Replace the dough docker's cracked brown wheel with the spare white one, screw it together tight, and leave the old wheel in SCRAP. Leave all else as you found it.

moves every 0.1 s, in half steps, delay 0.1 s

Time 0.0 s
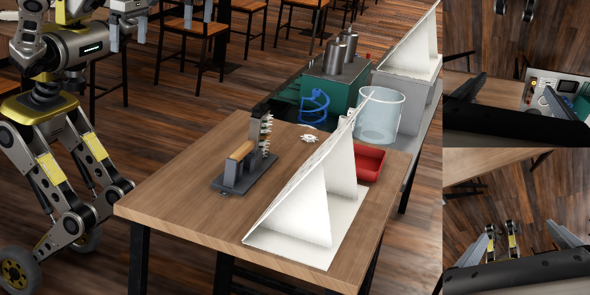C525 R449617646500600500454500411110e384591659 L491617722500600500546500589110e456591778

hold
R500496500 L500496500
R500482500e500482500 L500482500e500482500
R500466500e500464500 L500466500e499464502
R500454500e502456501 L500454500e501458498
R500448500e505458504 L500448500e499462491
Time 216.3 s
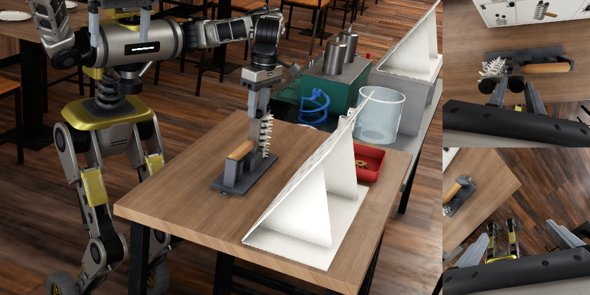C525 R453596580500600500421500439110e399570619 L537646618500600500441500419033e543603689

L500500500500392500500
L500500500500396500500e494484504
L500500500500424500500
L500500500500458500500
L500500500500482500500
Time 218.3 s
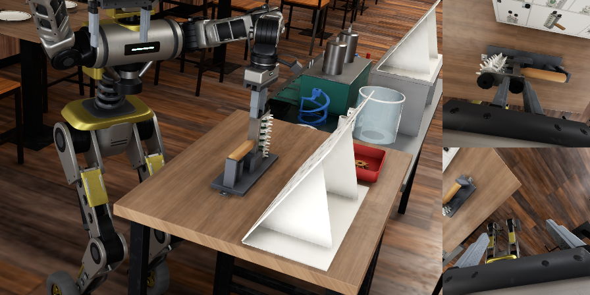C525 R453596580500600500421500439110e399570619 L537646618500600500445500417026e542602689

L500500500499608502500
L502500501501606503500
L499500502500606500500
L499500502500606500500
L499500502500606500500
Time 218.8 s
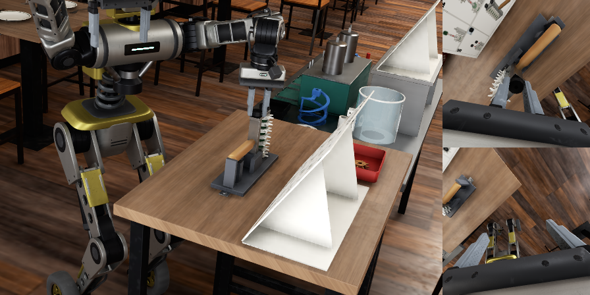C525 R453596580500600500421500439110e399570619 L537646618500600500400500504026e543605688

L501500503500608500500
L501500503500608500500e502502501
L502500501502606501500
L500502500502606501500
L499500502500608500500
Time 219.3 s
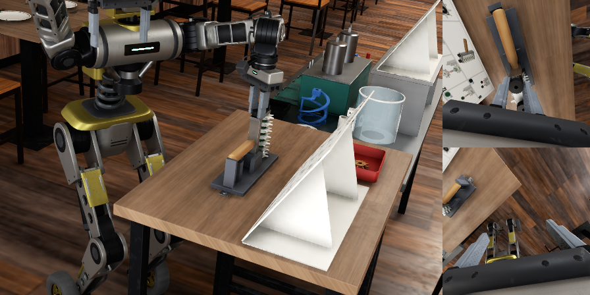C525 R453596580500600500421500439110e399570619 L537646618500600500450500587026e544607688

L501500503500608500500
L502500501500608500500
L502500501500602500500
L500500500500566500500
hold
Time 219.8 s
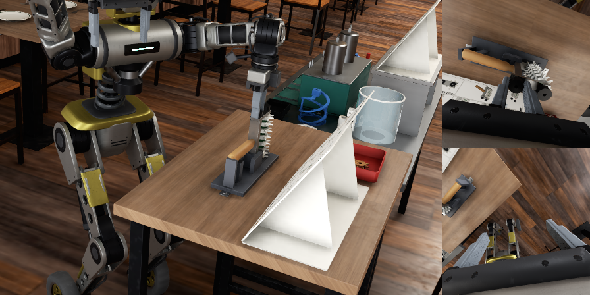C525 R453596580500600500421500439110e399570619 L537646618500600500540500592027e544609688

L499500502500508500500
hold
hold
L499500502500502500515
hold
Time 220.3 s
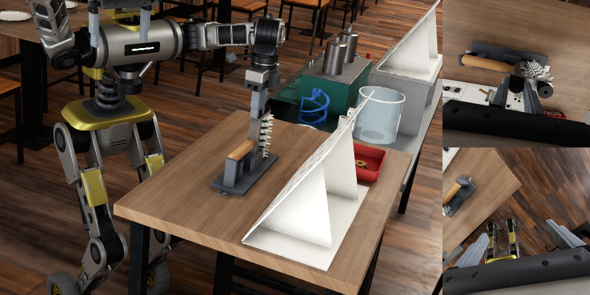C525 R453596580500600500421500439110e399570619 L537646618500600500544500590027e544609688

hold
hold
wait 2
L500482500
L500460500
L496438505e481458499
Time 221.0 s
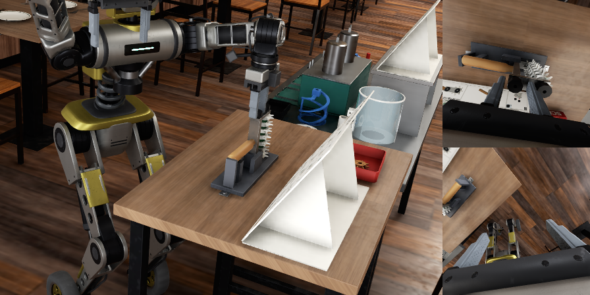C525 R453596580500600500421500439110e399570619 L537645618500600500545500589042e544608688

L494426515500500500538e481442509
L484434537e495442533
L475452559e512450555
L473468565e516460559
L476476557e514474549
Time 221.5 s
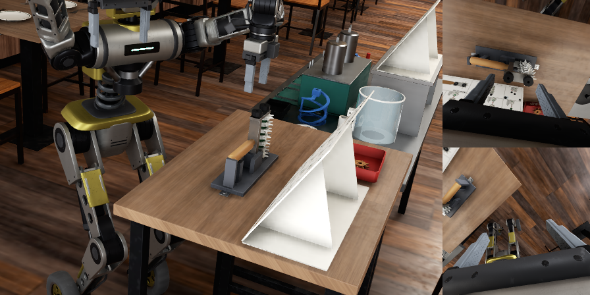C525 R453596580500600500421500439110e399570619 L533628626500600499545501589080e542595694

L485488535
L494496515502500501500
hold
hold
hold
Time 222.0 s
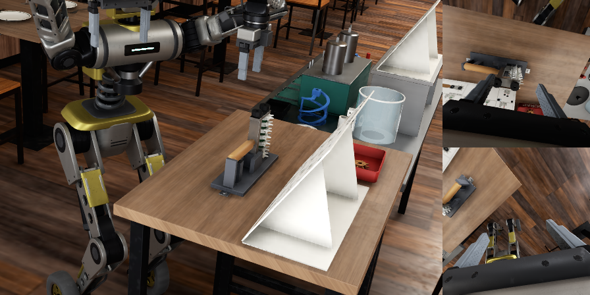C525 R453596580500600500421500439110e399570619 L530625634500600500545500589080e544591702

hold
hold
hold
hold
hold
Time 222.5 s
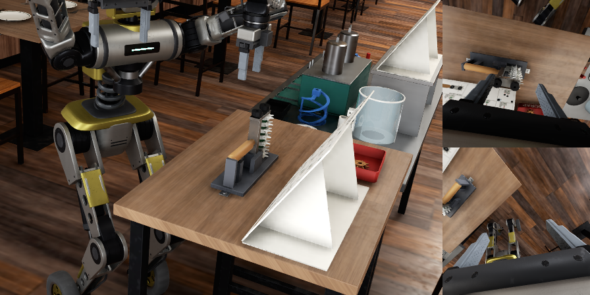C525 R453596580500600500421500439110e399570619 L530625634500600500545500589080e544591701

hold
hold
hold
hold
hold
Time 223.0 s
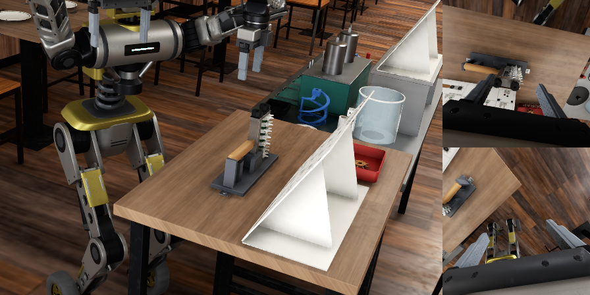C525 R453596580500600500421500439110e399570619 L530625634500600500545500589080e544591701

done
